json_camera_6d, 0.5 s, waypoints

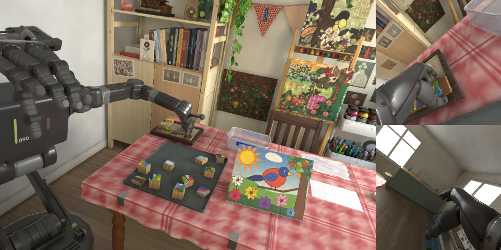R -177 -13 345, 46 89 6, 77 -36 -52, 96, tips 15 -12 123, 21 106 124, 4 106 125, -13 107 122, -28 104 102. L 2 59 1489, -12 90 42, -33 36 -87, 36, tips 15 -12 124, 15 -82 126, 7 -43 72, -10 -41 61, -21 -39 56. Base. Camera 702, 12 -90 -41
{"right": {"position": [-0.177, -0.013, 0.345], "rotation": [0.438, -0.286, 0.853, 0.774, -0.362, -0.519], "gripper": 0.096, "thumb": [0.015, -0.012, 0.123], "index": [0.021, 0.106, 0.124], "middle": [0.004, 0.106, 0.125], "ring": [-0.013, 0.107, 0.122], "little": [-0.028, 0.104, 0.102]}, "left": {"position": [0.002, 0.059, 1.489], "rotation": [0.937, 0.246, -0.249, -0.327, 0.363, -0.873], "gripper": 0.036, "thumb": [0.015, -0.012, 0.124], "index": [0.015, -0.082, 0.126], "middle": [0.007, -0.043, 0.072], "ring": [-0.010, -0.041, 0.061], "little": [-0.021, -0.039, 0.056]}, "base": [0.000, 0.000, 0.000]}

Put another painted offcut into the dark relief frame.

{"right": {"position": [-0.177, -0.013, 0.345], "rotation": [0.437, -0.284, 0.853, 0.775, -0.363, -0.518], "gripper": 0.096, "thumb": [0.015, -0.012, 0.123], "index": [0.021, 0.106, 0.124], "middle": [0.004, 0.106, 0.125], "ring": [-0.013, 0.107, 0.122], "little": [-0.028, 0.104, 0.102]}, "left": {"position": [0.009, 0.025, 1.455], "rotation": [0.937, 0.241, -0.251, -0.326, 0.356, -0.876], "gripper": 0.032, "thumb": [0.015, -0.016, 0.124], "index": [0.015, -0.078, 0.126], "middle": [0.007, -0.044, 0.074], "ring": [-0.010, -0.040, 0.066], "little": [-0.021, -0.039, 0.060]}, "base": [0.000, 0.000, 0.000]}
